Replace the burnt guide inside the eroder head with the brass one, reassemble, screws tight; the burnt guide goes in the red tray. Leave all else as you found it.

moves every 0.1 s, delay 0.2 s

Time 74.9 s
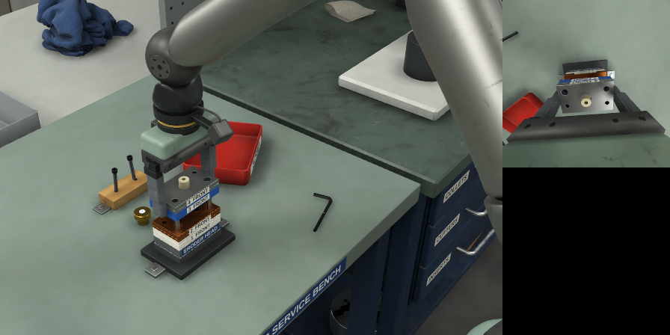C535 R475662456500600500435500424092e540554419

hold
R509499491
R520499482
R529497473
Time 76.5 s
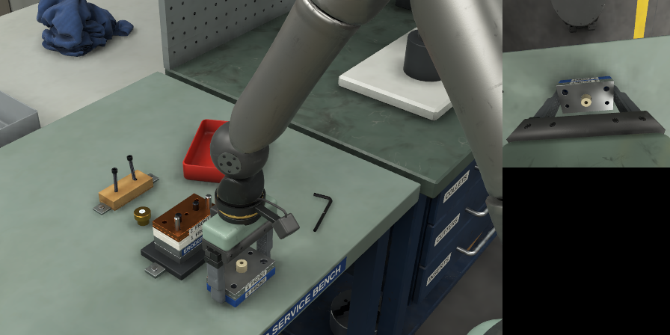C535 R496687436500600500435500424092e541552416

hold
hold
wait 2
R500488500
R500475500
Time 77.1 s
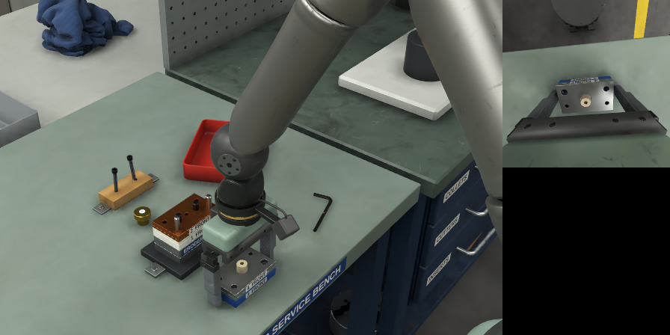C535 R496687436500600500435500424108e541552416

R501463500
R499457501500498500495
R494457505500488500500
R489463510500476500488
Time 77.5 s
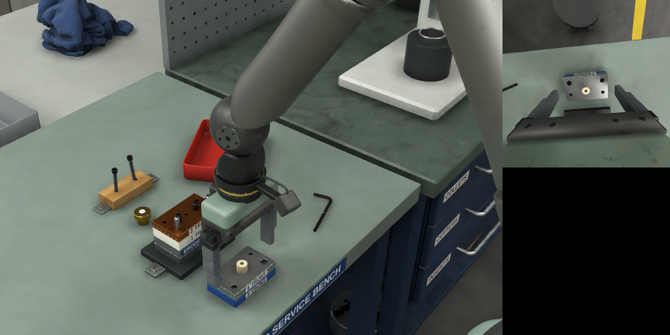C535 R496675436500600500435500424108e546547412

R484479515500466500500
R481493518500460500492
R480499519500458500500e497514526
R480500518500458500493e498516527
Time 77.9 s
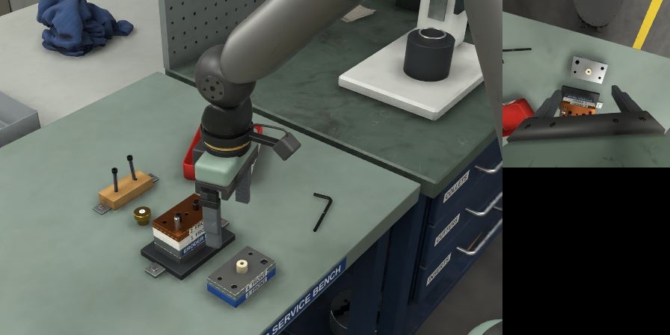C535 R491662441500600500471500404088e553544409

R480500518500458500500
R480501518500458500492
R480502518500458500500
R481506517500460500500
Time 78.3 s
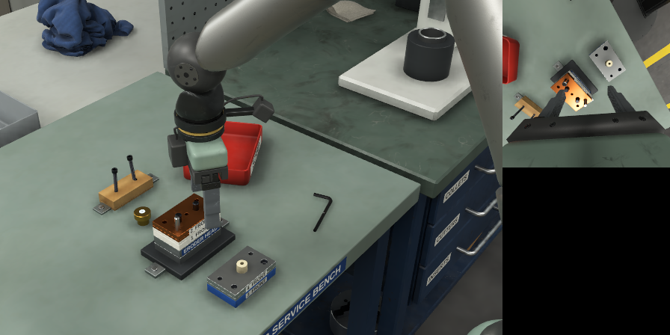C535 R482662449500600500535500406073e551551420

R487516511500473501500
R495525505501488501500
R499523502501496500500
R499517500500499500500
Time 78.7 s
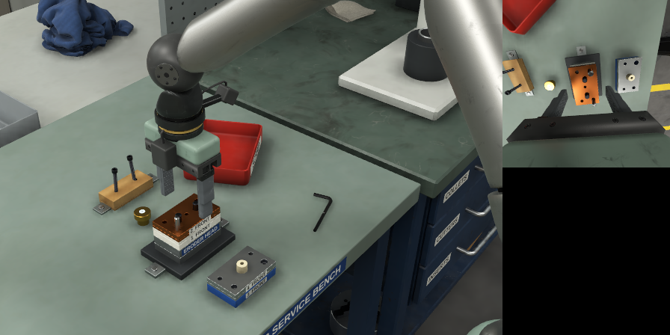C535 R475667455500600500574500433073e548559430

R500509500
R500503500500500500466
hold
R500499500
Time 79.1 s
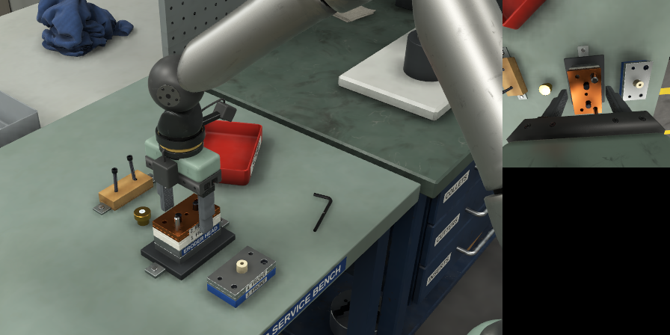C535 R475673456500600500576500435073e546563433

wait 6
R500498500
hold
hold
R500490500
R500481500
R501474500
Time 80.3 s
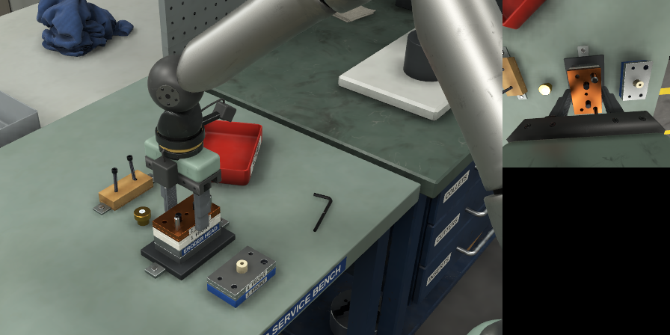C535 R475673456500600500576500435056e546563433

R499472498
R489474490
R479479480
R470487470e483501492
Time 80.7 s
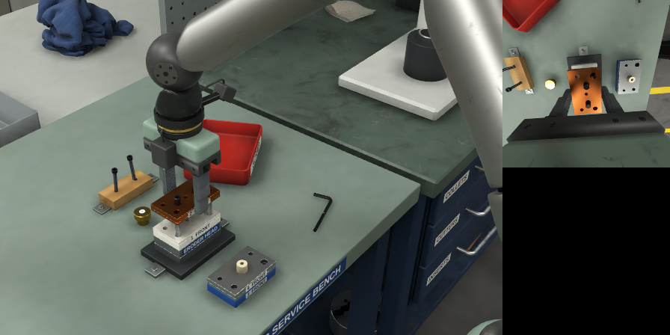C535 R475663455500600500576500435056e549559430

R465495465
R462500463
R463502463
R469512468
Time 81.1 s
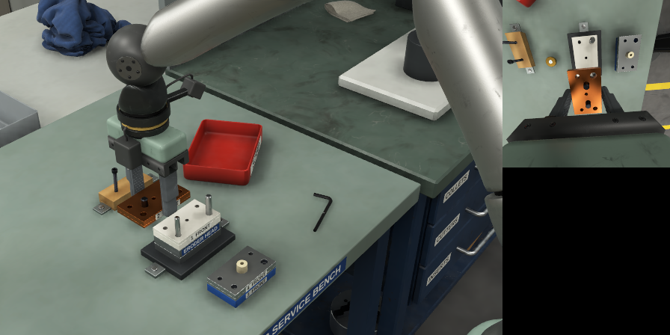C535 R463658444501600500576500435056e541559426

R475524476
R486534487
R495539496
R500540500
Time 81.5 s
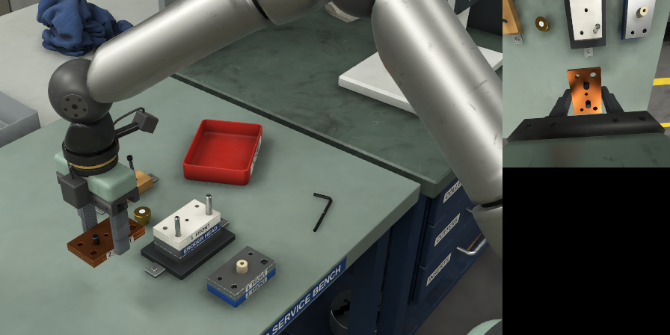C535 R448664430501600500576500435056e529565423

R501537500
R501527500
R501516500
R501507500
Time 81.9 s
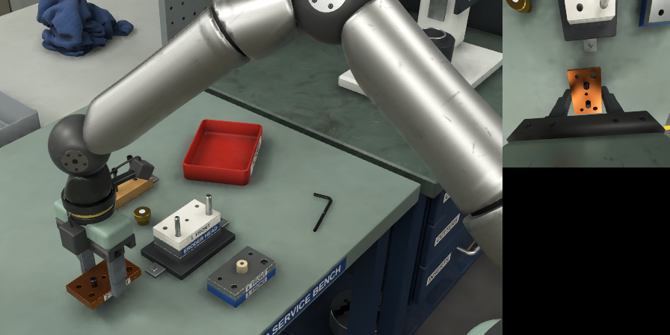C535 R447682429500600500576500435056e522573425

R501502500500500500516
R500499500
hold
hold
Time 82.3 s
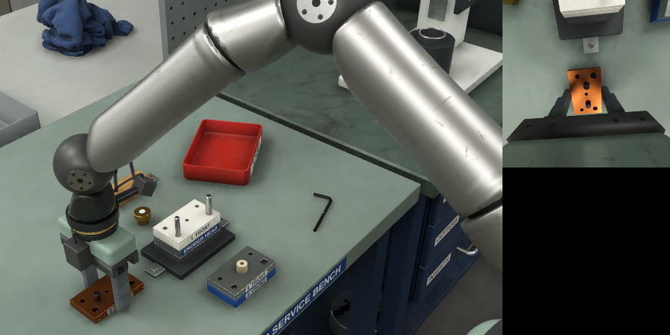C535 R447687429500600500576500435071e520575426

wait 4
R500501500
hold
hold
hold
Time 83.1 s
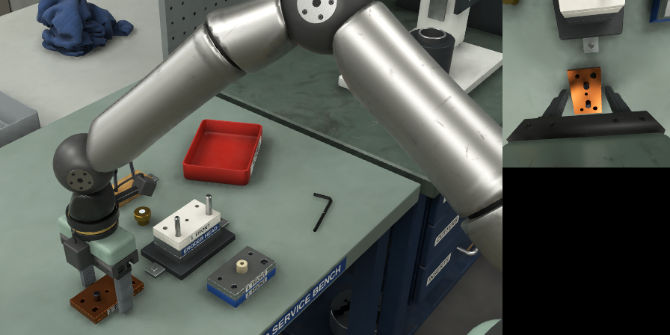C535 R447687429500600500576500435072e520575426

R500488500e506495501
R500474500e510488499
R501461500e514481495
R502455501e517478493
R511457511e522478497
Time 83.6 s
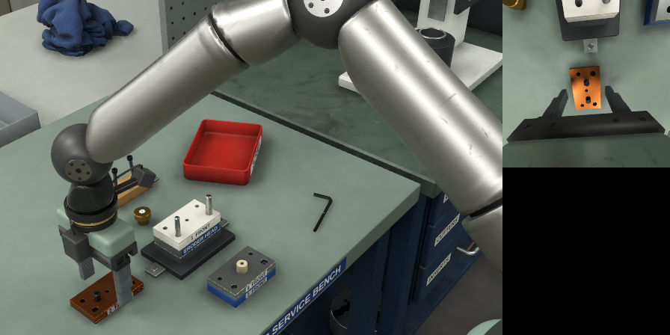C535 R447681429500600500576500435072e523573426

R521465521e527479501
R530481530500500500500e530484506
R535494534e530489510
R538500537
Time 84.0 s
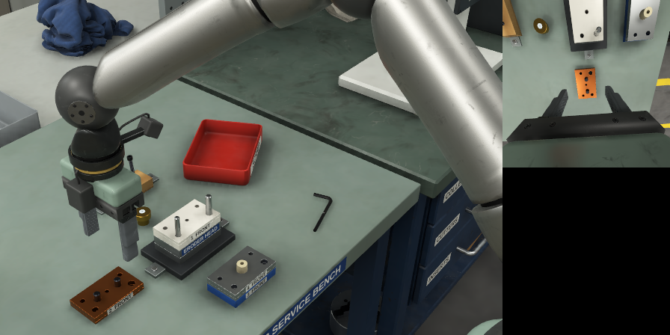C535 R452663433500600500576500435072e532563424

R537501536
R531508531
R524517524
R513525513
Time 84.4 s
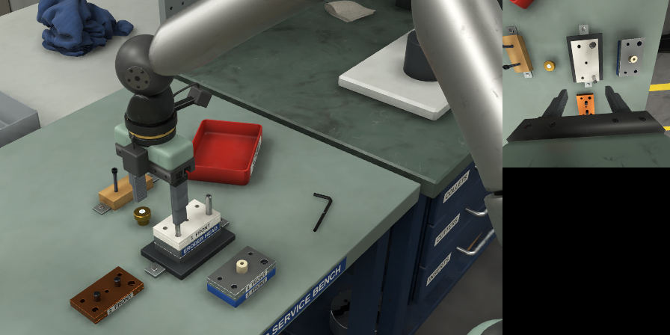C535 R468662449500600500576500435072e545559428

R505528504500501500500
R500525501
R500518500
R500509499
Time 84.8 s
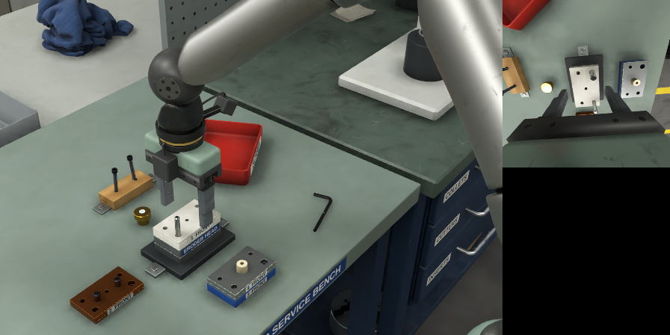C535 R475672456500600500576500435072e547562433

hold
hold
R500500501500500500467
hold
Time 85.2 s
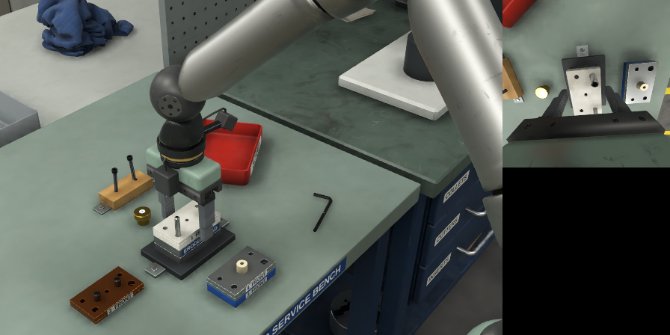C535 R475677455500600500576500434072e545564434

hold
hold
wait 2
R500492500
R500482500
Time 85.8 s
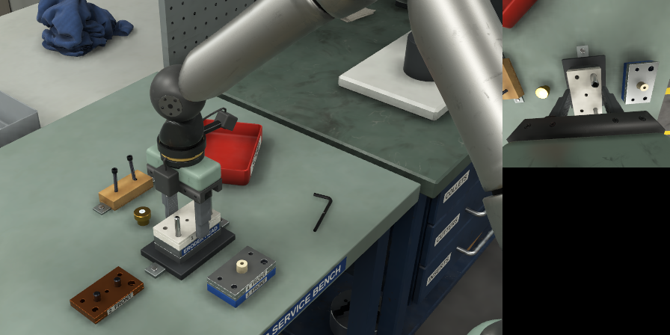C535 R475677456500600500576500434056e545564434

R500475500
R500471499
R499469498
R499470493
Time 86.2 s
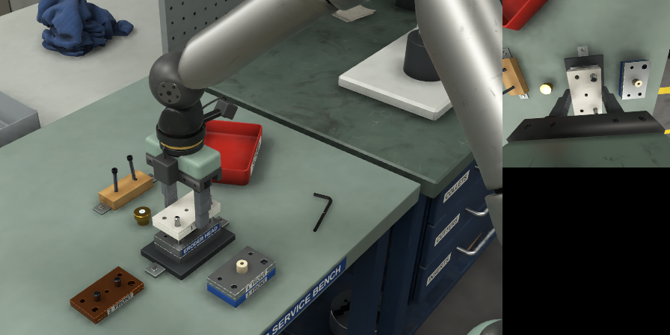C535 R475670456500600500575500434056e547561432

R497480476
R494490460e499488484
R492496450
R492499448
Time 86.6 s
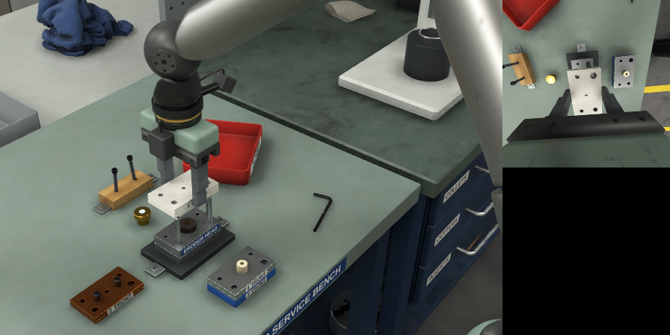C535 R475659451500600500575500434056e550555426

R493500448
R493502450
R494513457
R495525466
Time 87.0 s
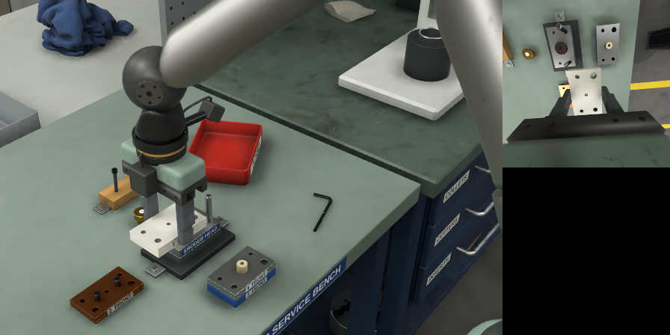C535 R471658428500600500576500434056e547551418

R497536481
R499540494
R500541500
R500537500
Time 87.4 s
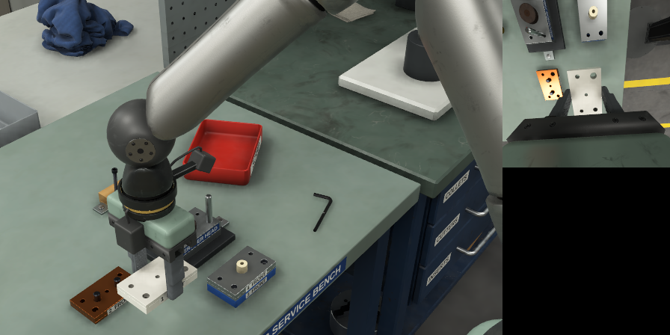C535 R469669414500600500575500434056e539553415

R500527500
R501517501
R501508500
R500502500500500500516
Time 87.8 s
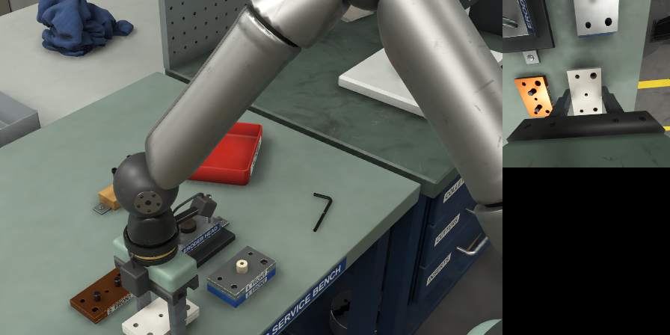C535 R469685413500600500576500434056e531560419

hold
hold
hold
hold
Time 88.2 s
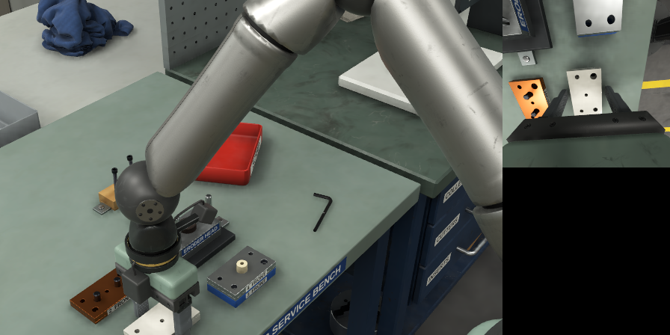C535 R469687413500600500576500434072e529561419

hold
R500489500e507495501
R500476500e514489498
R500464501e520483494
R500457503500500500495e523481492
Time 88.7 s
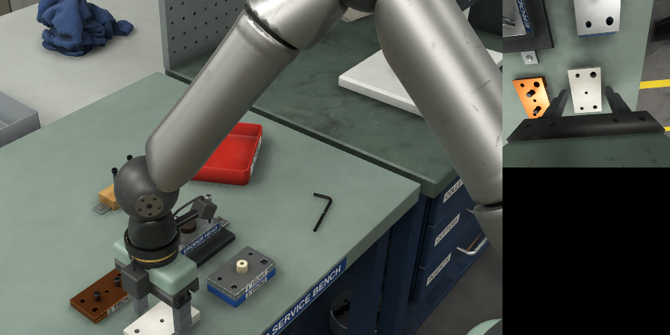C535 R469683414500600500576500434072e531560419

R502457514e524483495
R504464527500500500492e523489501
R506479538
R507492546500500500492
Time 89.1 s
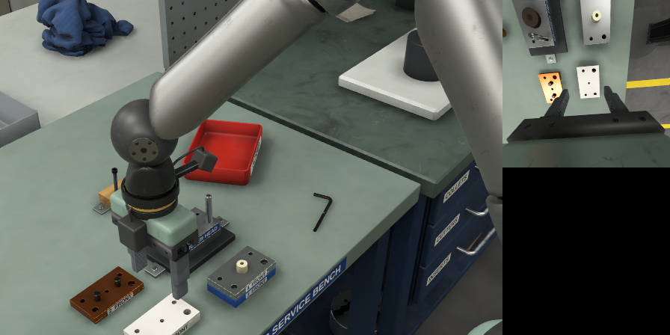C535 R469665418500600500576501435059e540553416

R507499550
R507500550500500499493
R507502548
R506505545500500500500
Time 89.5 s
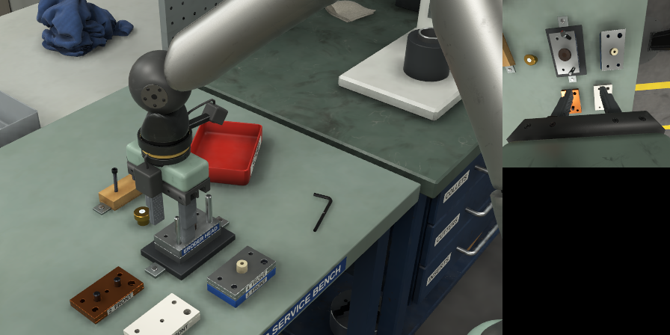C535 R473662438500600500576500435044e547553422

R505515532
R502524517
R500527506
R500525502501500500497
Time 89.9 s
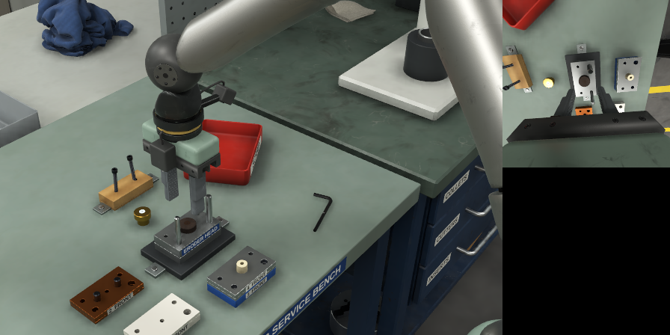C535 R475666455500600500576500435044e548559430

R500519500
R500513499
R500506499
R500502500
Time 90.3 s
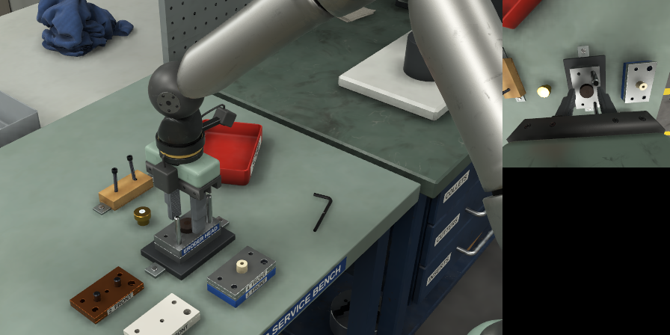C535 R475676456500600501576500435041e545564434

hold
R500500500500500500474
hold
hold
hold
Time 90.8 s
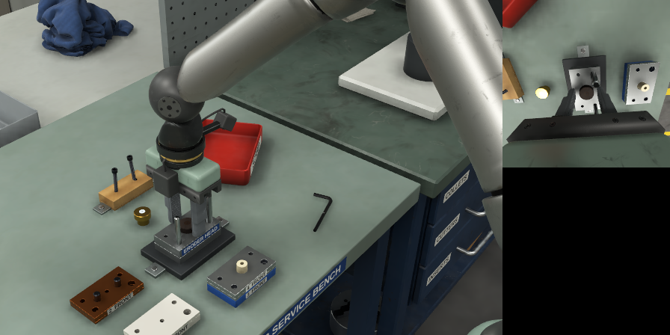C535 R475677456500600501576500435029e544565434

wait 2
R500492500
R500483500
R500470500
R500458502e514486493
R504461511e515490497
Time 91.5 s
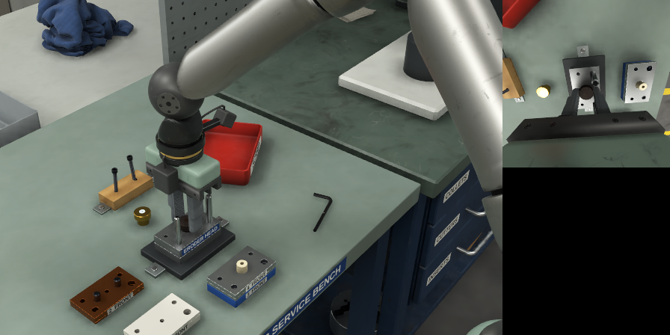C535 R475675456500600500576500435027e545563433

R508474524e513496501
R511489536e510505510
R514499546e508512517
R516507550e507516520
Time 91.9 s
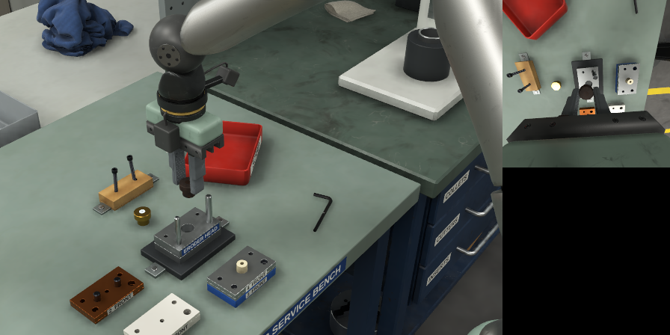C535 R477659461500600501576500435027e551559431

R515511549e505520520
R515513548
R515514549
R515514549
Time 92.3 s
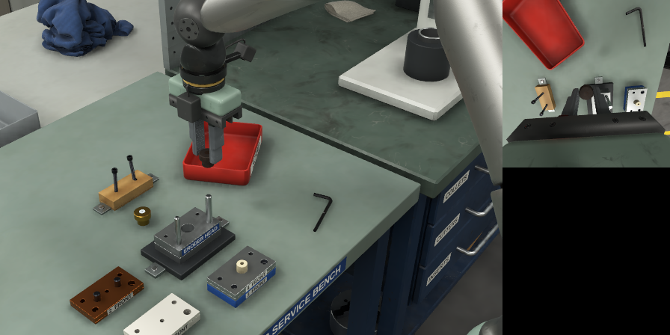C535 R483661482500600500576500435027e555566440

R515514547
R514513546
R513512543
R510509533
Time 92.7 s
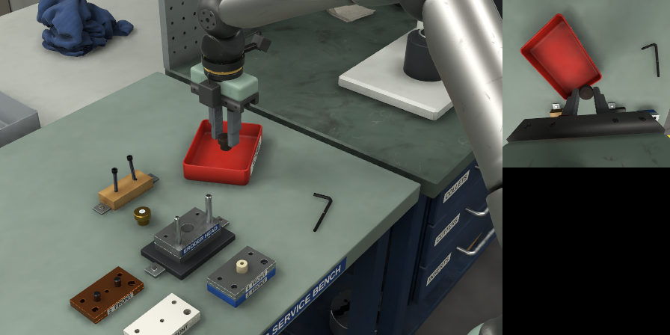C535 R490667503500600500576500435027e555577448

R508506523
R504503512
hold
hold
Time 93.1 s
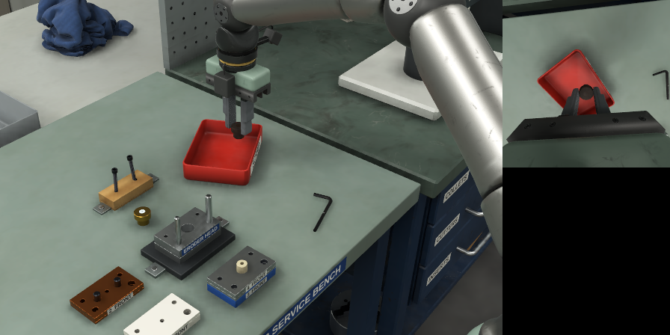C535 R495671518500600500576500435027e554588454

hold
R496508502
R492516503
R490520503
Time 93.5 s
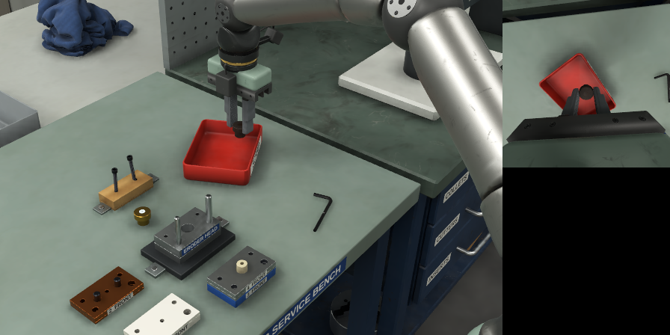C535 R495672519500600501576500435027e554589454

R492518504
R495515503
R497511501
hold
